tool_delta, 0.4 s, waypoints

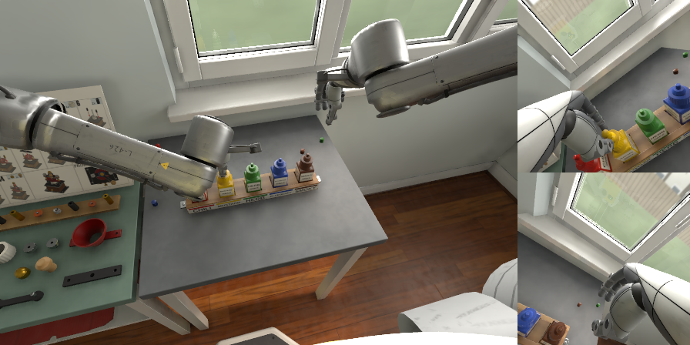R 167 404 519, 0 100 0, -11 0 99, 41, tips 14 22 134, 26 79 135, 7 80 135, -11 43 71. L -97 517 431, 0 100 0, 23 0 -97, 7, tips 16 -34 134, 17 -67 135, 7 -49 68, -11 -46 60. Base. Head -13 51. Camera 656, 0 78 63, 100 0 0

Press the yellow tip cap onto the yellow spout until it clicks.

R500501500500500500501t500499500i500500500m500500500r500500499 L502499483499501501501t500502500i500499500m500502509r500501509 B500500500
